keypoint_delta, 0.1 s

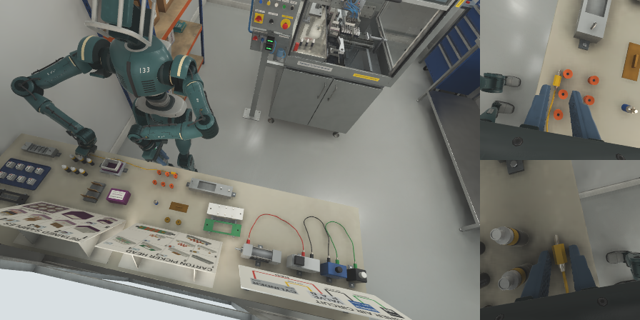R -726 1083 641, -43 90 8, 19 0 98, 25. L -275 966 552, 39 92 -7, -17 0 -99, 27. Base. Camera 1099, 9 85 51, 99 -10 0

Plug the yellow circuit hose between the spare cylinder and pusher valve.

R500500500505499525495499475 L500500500 B500500500
